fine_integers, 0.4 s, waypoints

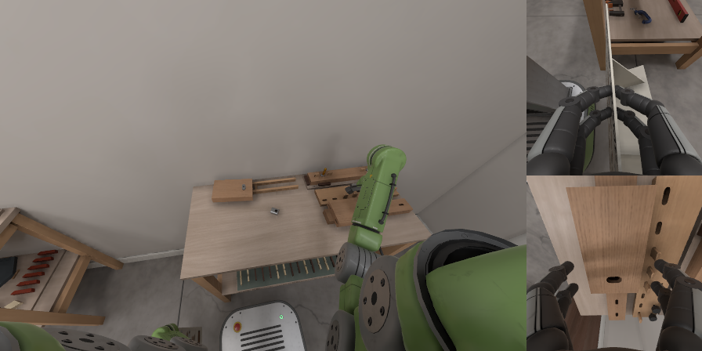R 411 -468 956, 0 -16 -99, 100 -2 0, 115, tips 19 -65 147, 18 65 147, -18 65 147, -18 -65 146. L -34 345 522, -70 3 -71, 6 100 -2, 0, tips 18 3 145, 18 -9 145, -18 -9 145, -18 4 145. Base. Camera 109 -14 1557, 65 -11 -75, -17 -98 0
41091,-46815,95611,21567,21162,-1811,11493,1881,-6547,14658,1842,6546,14661,-1842,6527,14665,-1842,-6538,14637,-3385,34531,52199,-805,-23589,-116,0,1842,303,14527,1842,-909,14483,-1842,-860,14496,-1842,380,14489,0,0,0

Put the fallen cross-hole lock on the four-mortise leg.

43999,-42181,96306,15929,23871,-3628,8680,1879,-5209,14666,1842,4839,14667,-1842,4872,14670,-1842,-4713,14642,-3357,34615,52195,-758,-23541,-160,0,1813,-2300,12725,1742,2691,11981,-1942,2843,11900,-1942,-2726,12388,14,53,0
